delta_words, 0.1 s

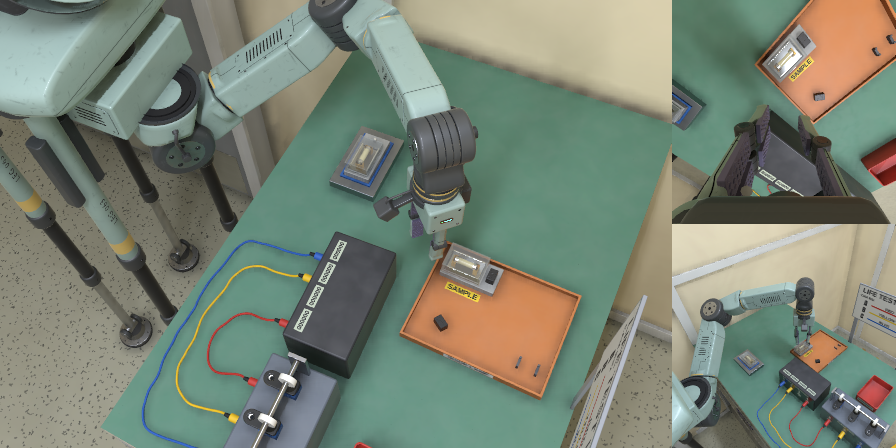R 75 952 531, -1 100 1, 30 1 -95, 34. Base. Camera 1118, -6 86 51, 100 7 0

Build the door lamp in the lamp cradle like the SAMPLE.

R right 15 down 7 near 37 tipnear 1 ccw 6 B500500500
